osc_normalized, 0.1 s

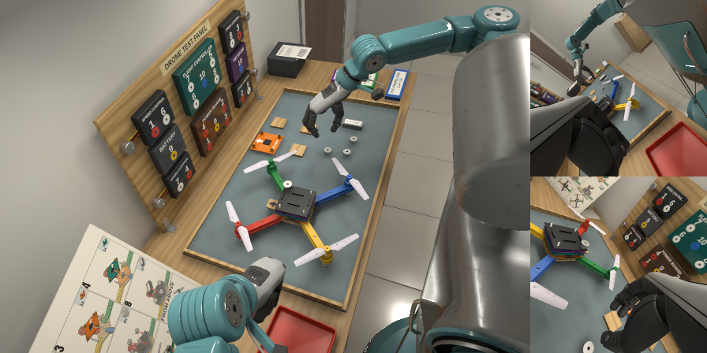R 500 -301 122, -1 -1 -100, 83 56 -1, 32, tips 15 24 124, 24 70 125, 6 70 125. L 396 194 182, 0 0 -100, -8 100 0, 0, tips 21 -44 80, 17 -47 124, 6 -43 74. Base. Camera 234 378 778, 38 -54 -75, -88 -47 -11

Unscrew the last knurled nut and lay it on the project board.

[0.006, 0.074, 0.002, 0.002, 0.000, -0.227, 0.34, 0.000, 0.000, 0.000, 0.000, 0.000, 0.000, 0.000, 0.000, 0.000, 0.000, 0.000, 0.000, 0.000, 0.000, 0.000, 1.00, 0.000, 0.000, 0.000, 0.000, 0.000, 0.000, 0.000, 0.000, 0.000, 0.000, 0.000, 0.000]
